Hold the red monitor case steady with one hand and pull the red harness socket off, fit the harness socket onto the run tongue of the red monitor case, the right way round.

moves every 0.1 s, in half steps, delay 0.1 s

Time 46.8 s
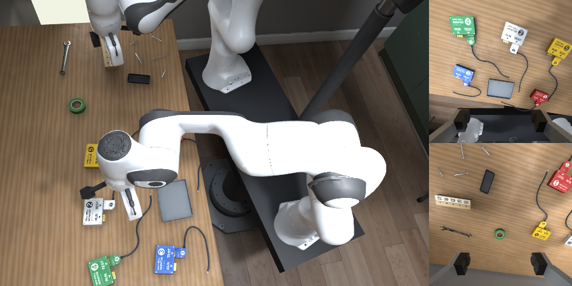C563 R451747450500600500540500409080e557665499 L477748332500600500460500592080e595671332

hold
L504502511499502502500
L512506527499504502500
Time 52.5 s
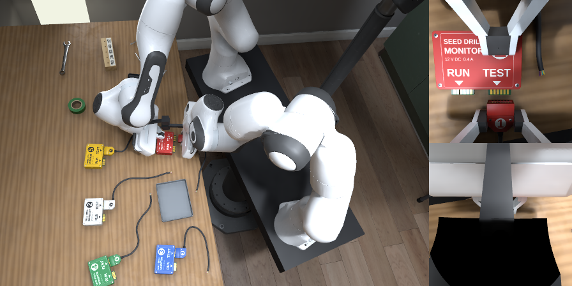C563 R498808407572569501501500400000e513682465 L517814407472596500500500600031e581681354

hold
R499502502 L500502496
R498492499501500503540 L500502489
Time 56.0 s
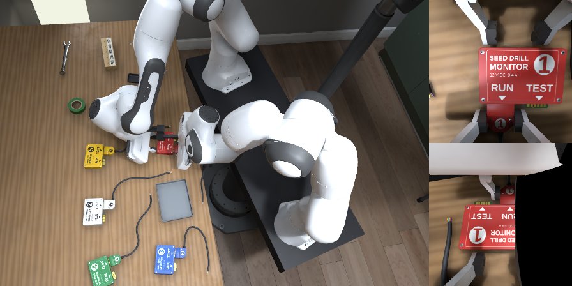C563 R491813400564577500500500400040e511686462 L513814396472596500500500600031e581680350

R496494498 L500500500500500500510
R492486499
R487478501
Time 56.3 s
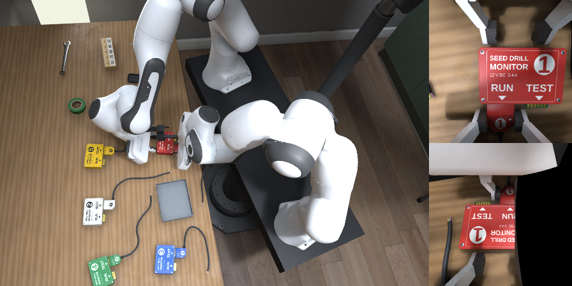C563 R491812400564576500500500400040e511685462 L513814396472596500500500600031e581680350

R487472501500500500523
R487468501
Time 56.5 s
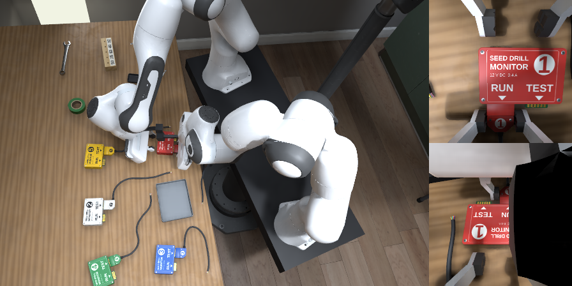C563 R489810400564577500500500400040e512685463 L513814396472596500500500600041e581680350

R489464500500500500533 L502498501500500500509
R491460500 L503486499
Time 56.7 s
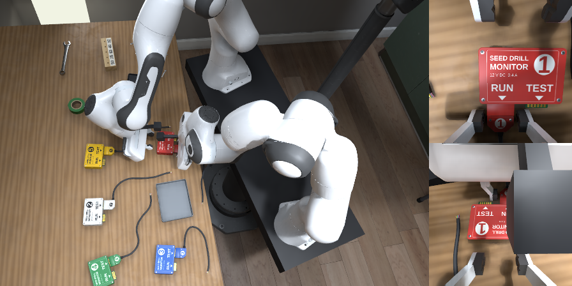C563 R488806400564577500500500400040e513683464 L513814396472596500500500600041e581680350

R494460499500498500522 L504470500500500500517
R494464499 L511454500
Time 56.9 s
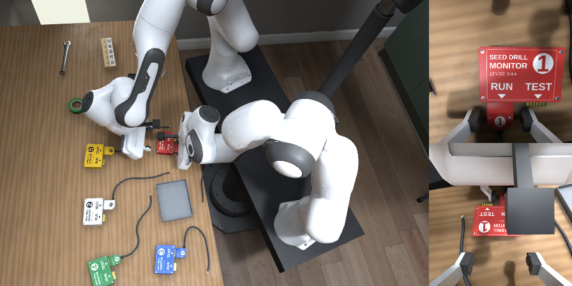C563 R487802400564577500500500400073e514682466 L513813396472596500500500600050e582680350

R498472499501500498500 L517444501498500499511
R500480500 L517442501
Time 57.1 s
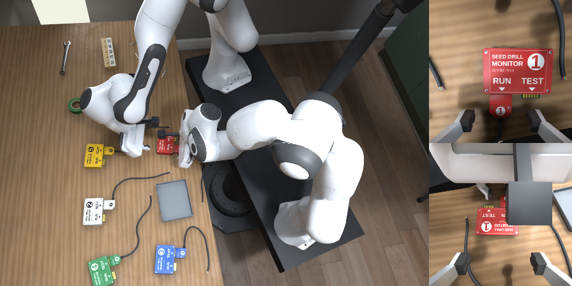C563 R486798400564577500501500400079e516680467 L514808396472596500500500600067e586677348

R500486500 L517448501
L515462500
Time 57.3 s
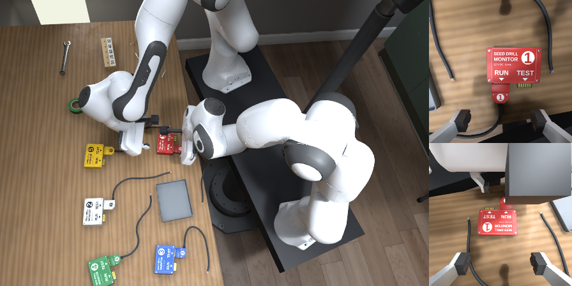C563 R486796400564577500500500400079e517680467 L516801396472596500499500600078e592673346

L509474500
L504490500
